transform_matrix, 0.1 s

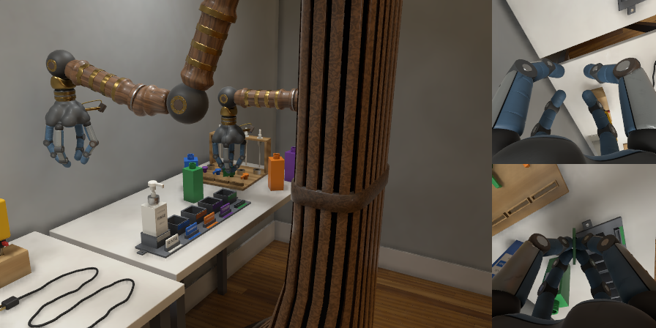R 429 -226 119, 0 -1 -100, -38 93 -1, 8, tips 0 -14 178, 14 1 178, 1 14 178, -13 -1 178. L 614 363 281, 0 -1 -100, -91 -43 0, 50, tips 0 35 178, 34 0 179, 0 -35 179, -35 0 179. Base. Camera -549 1271 698, 49 -82 -30, -86 -52 0
right matrix: -0.926 -0.379 0.001 0.429 -0.379 0.925 -0.005 -0.226 0.001 -0.005 -1.000 0.119; gripper: 0.008; thumb: 0.000 -0.014 0.178; index: 0.014 0.001 0.178; middle: 0.001 0.014 0.178; ring: -0.013 -0.001 0.178
left matrix: 0.425 -0.905 0.000 0.614 -0.905 -0.425 -0.006 0.363 0.005 0.002 -1.000 0.281; gripper: 0.050; thumb: 0.000 0.035 0.178; index: 0.034 0.000 0.179; middle: 0.000 -0.035 0.179; ring: -0.035 0.000 0.179
base: 0.000 0.000 0.000

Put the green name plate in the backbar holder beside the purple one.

right matrix: -0.831 -0.556 0.002 0.380 -0.556 0.831 0.003 -0.193 -0.004 0.001 -1.000 0.110; gripper: 0.000; thumb: 0.000 -0.009 0.176; index: 0.006 -0.003 0.174; middle: -0.002 0.008 0.175; ring: -0.006 0.002 0.174
left matrix: 0.425 -0.905 0.001 0.614 -0.905 -0.425 -0.004 0.363 0.004 0.001 -1.000 0.281; gripper: 0.051; index: 0.035 0.000 0.178; middle: 0.000 -0.035 0.178; ring: -0.035 0.000 0.178
